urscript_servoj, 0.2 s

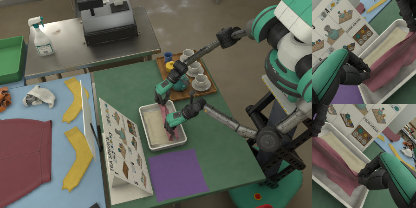R joints 31 47 -40 93 41 -47 21, 560 -237 85, 9 7 -99, 97 22 11, 0, tips 14 39 125, 22 51 126, 4 54 126, -12 47 122, -28 49 109. L joints 40 7 -54 79 7 -63 43, 557 -57 86, 11 -4 -99, -97 22 -12, 0, tips 16 -42 125, 24 -53 126, 4 -53 126, -12 -47 122, -27 -49 109. Torso joints 343. Base. Camera 759 861 1282, -10 -67 -73, -97 22 -7
servoj([0.5401, 0.8177, -0.6978, 1.6158, 0.7234, -0.8235, 0.3638]) # right
rq_move(255) # right
set_thumb([0.014, 0.039, 0.125]) # right
set_index([0.022, 0.051, 0.126]) # right
set_middle([0.004, 0.054, 0.126]) # right
set_ring([-0.012, 0.047, 0.122]) # right
set_little([-0.028, 0.049, 0.109]) # right
servoj([0.7051, 0.1167, -0.9361, 1.3785, 0.1136, -1.1022, 0.7467]) # left
rq_move(255) # left
set_thumb([0.016, -0.042, 0.125]) # left
set_index([0.024, -0.053, 0.126]) # left
set_middle([0.004, -0.053, 0.126]) # left
set_ring([-0.012, -0.047, 0.122]) # left
set_little([-0.027, -0.049, 0.109]) # left
set_torso([0.343])
set_base([0.000, 0.000, 0.0000])

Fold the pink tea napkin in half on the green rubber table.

servoj([0.5563, 0.7875, -0.7141, 1.5532, 0.7243, -0.7803, 0.3167]) # right
set_thumb([0.017, 0.061, 0.117]) # right
set_index([0.020, 0.038, 0.120]) # right
set_middle([0.004, 0.048, 0.123]) # right
set_ring([-0.012, 0.048, 0.122]) # right
servoj([0.7088, 0.1088, -0.9405, 1.3252, 0.0953, -1.0374, 0.7440]) # left
set_thumb([0.017, -0.061, 0.117]) # left
set_index([0.020, -0.038, 0.120]) # left
set_middle([0.005, -0.046, 0.122]) # left
set_base([0.000, 0.000, 0.0002])
